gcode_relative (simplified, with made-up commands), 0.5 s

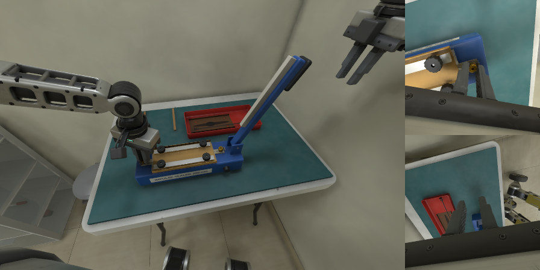R 532 -284 324, 0 0 -100, -94 -34 0, 24. L 355 236 106, -4 9 -99, 13 99 9, 14. Base. Head 9 47. Camera 119 13 497, 67 11 -73, 16 -99 0

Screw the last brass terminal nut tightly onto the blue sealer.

T2 G91 G1 X0.0 Y0.0 Z0.0 A-0.1 B0.0 C0.0 S24.9
